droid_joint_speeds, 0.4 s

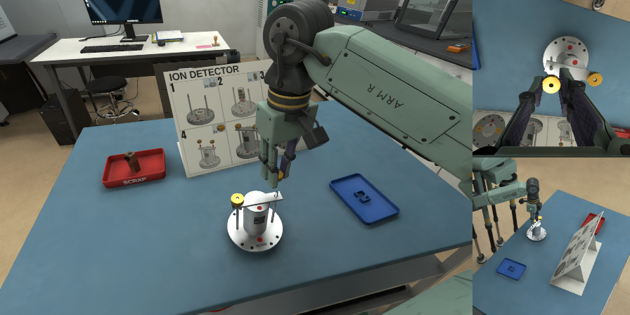R joints 87 108 -59 117 -59 107 -158, 553 -141 176, 0 0 -100, -31 95 0, 23. Torso joints 530. Base. Head -9 40. Camera 240 -13 489, 76 -11 -64, -15 -99 0

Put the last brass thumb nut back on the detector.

[0.03, -0.13, 0.01, 0.12, -0.07, 0.02, -0.21, 0.89, 0.000, 0.000, 0.000, 0.000, 0.00, 0.00]
